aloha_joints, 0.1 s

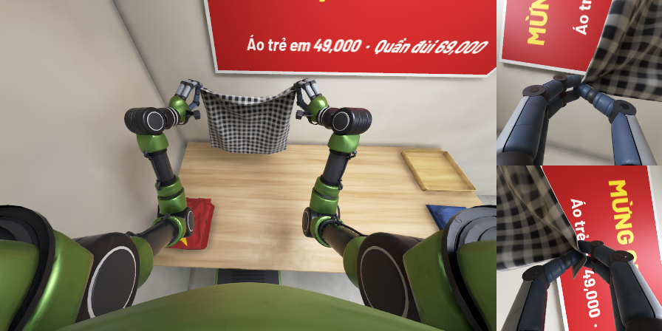R joints 9 20 129 29 -93 -17, 659 -180 1373, 89 42 18, -17 -7 98, 0, tips 0 -4 141, 12 3 144, -12 5 143. L joints 9 20 129 29 -94 -17, 660 182 1370, 89 -42 17, 15 -8 -99, 0, tips 0 4 141, 12 -6 144, -12 -5 144. Torso joints 727. Base. Head 0 57. Camera 104 0 1719, 54 0 -84, 0 -100 0
[0.160, 0.344, 2.258, 0.511, -1.634, -0.289, 0.00, 0.000, 0.004, 0.141, 0.012, -0.006, 0.144, -0.012, -0.005, 0.144, 0.159, 0.343, 2.260, 0.511, -1.621, -0.304, 0.00, 0.000, -0.004, 0.141, 0.012, 0.003, 0.144, -0.012, 0.005, 0.143, 0.727, 0.000, 0.000, 0.000, 0.000, 1.001]

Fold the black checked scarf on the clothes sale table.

[0.160, 0.344, 2.258, 0.511, -1.634, -0.289, 0.00, 0.000, -0.017, 0.128, 0.012, 0.012, 0.135, -0.012, 0.011, 0.135, 0.160, 0.342, 2.260, 0.511, -1.620, -0.304, 0.00, 0.000, 0.016, 0.128, 0.012, -0.012, 0.135, -0.012, -0.011, 0.135, 0.727, 0.000, 0.000, 0.000, 0.000, 1.001]
